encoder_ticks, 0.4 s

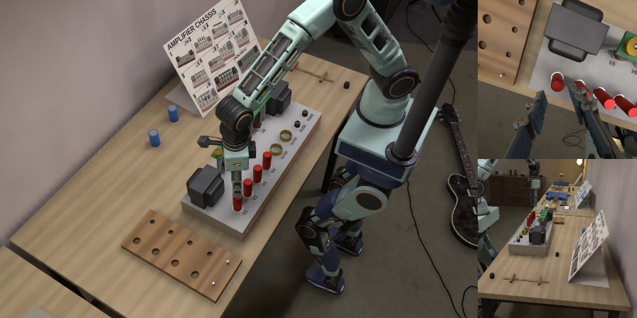R joints -46 32 21 96 -13 55 36, 277 447 1019, 0 -1 -100, 59 -81 1, 39. Torso joints 416. Base. Camera -101 1049 2040, 32 -52 -79, -85 -52 0
1527,2414,2283,3144,1895,2668,2453,39,416,0,0,2048

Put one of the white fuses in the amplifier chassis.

1527,2415,2283,3144,1895,2668,2453,39,416,-1,9,2048
